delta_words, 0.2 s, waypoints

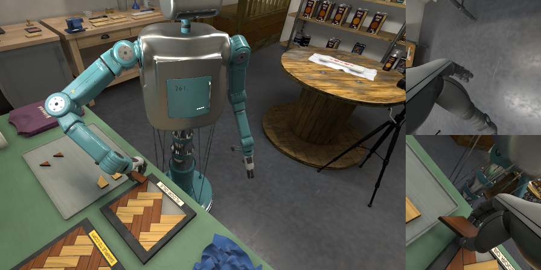R -238 811 626, 0 100 0, 50 0 87, 32, tips 16 23 125, 24 71 125, 7 70 125. L 359 1105 945, 13 91 39, -29 -34 89, 96, tips 15 12 123, 21 -106 124, 4 -106 125. Base. Camera 1680, 4 66 75, 100 -7 0

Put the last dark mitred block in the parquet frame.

R right 48 near 38 cw 20 close 15t500506499i500498500m500497499 B500500500
